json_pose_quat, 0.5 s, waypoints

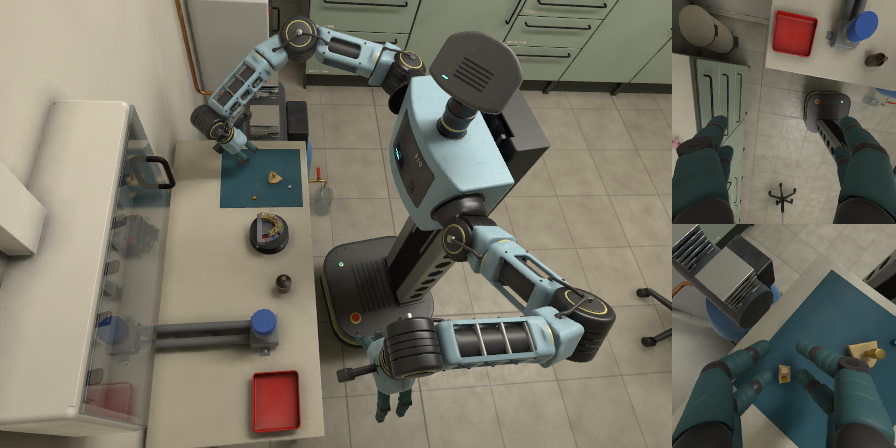R 483 -281 50, -39 -24 -89, -53 85 0, 25, tips 19 -21 131, 19 20 131, -19 21 131, -19 -21 131. L 342 456 339, 0 0 -100, 0 -100 0, 112, tips 19 66 131, 19 -66 131, -19 -66 131, -19 66 131. Base. Camera 536 536 1133, -21 -42 -88, -96 24 12
{"right": {"position": [0.483, -0.281, 0.050], "rotation": [0.227, 0.267, -0.934, 0.065], "gripper": 0.025, "thumb": [0.019, -0.021, 0.131], "index": [0.019, 0.020, 0.131], "middle": [-0.019, 0.021, 0.131], "ring": [-0.019, -0.021, 0.131]}, "left": {"position": [0.342, 0.456, 0.339], "rotation": [0.001, 1.000, 0.000, -0.001], "gripper": 0.112, "thumb": [0.019, 0.066, 0.131], "index": [0.019, -0.066, 0.131], "middle": [-0.019, -0.066, 0.131], "ring": [-0.019, 0.066, 0.131]}, "base": [0.000, 0.000, 0.000]}

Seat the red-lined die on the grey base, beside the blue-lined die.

{"right": {"position": [0.483, -0.281, 0.031], "rotation": [0.222, 0.267, -0.935, 0.063], "gripper": 0.014, "thumb": [0.019, -0.015, 0.131], "index": [0.019, 0.015, 0.131], "middle": [-0.019, 0.015, 0.131], "ring": [-0.019, -0.016, 0.131]}}
